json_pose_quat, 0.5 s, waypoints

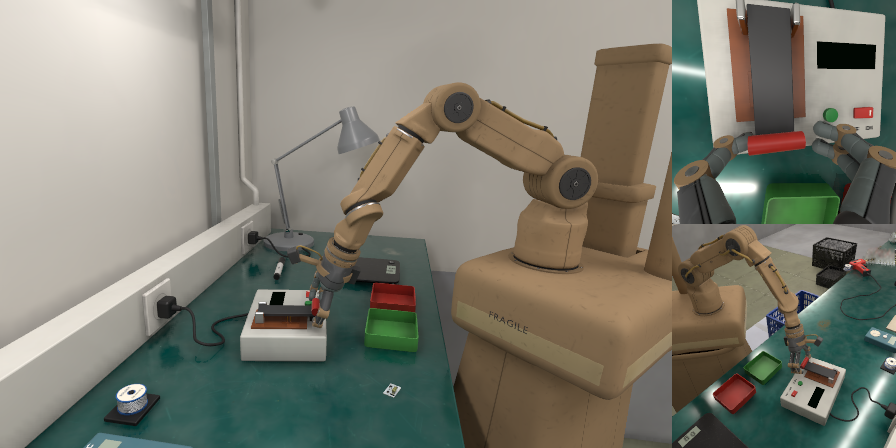R 385 -251 64, 16 -34 -93, -55 -81 21, 52, tips 0 -33 110, 10 33 111, -10 33 111. Camera 779 336 422, -58 -78 -25, -81 59 3
{"arm": {"position": [0.385, -0.251, 0.064], "rotation": [0.146, 0.943, -0.270, 0.127], "gripper": 0.052, "thumb": [0.000, -0.033, 0.110], "index": [0.010, 0.033, 0.111], "middle": [-0.010, 0.033, 0.111]}}

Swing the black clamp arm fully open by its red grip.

{"arm": {"position": [0.390, -0.254, 0.098], "rotation": [0.157, 0.937, -0.264, 0.164], "thumb": [0.000, -0.034, 0.111]}}
